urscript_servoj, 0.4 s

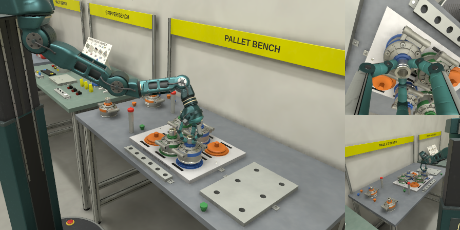R joints -24 52 45 -33 -74 -125, 648 190 115, -1 -1 -100, -88 48 0, 24, tips 0 -21 151, 18 11 152, -17 10 151. Torso joints 762. Base. Camera 990 -950 764, -32 85 -41, 93 36 2
servoj([-0.4200, 0.9123, 0.7930, -0.5705, -1.2937, -2.1790])
rq_move(213)
set_thumb([0.000, -0.021, 0.151])
set_index([0.018, 0.011, 0.152])
set_middle([-0.017, 0.010, 0.151])
set_torso([0.762])
set_base([0.000, 0.000, 0.0000])

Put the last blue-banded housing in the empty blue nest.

servoj([-0.4195, 0.9107, 0.7704, -0.5724, -1.2730, -2.1613])
rq_move(238)
set_thumb([0.000, 0.007, 0.135])
set_index([-0.015, -0.010, 0.126])
set_middle([0.015, -0.008, 0.128])
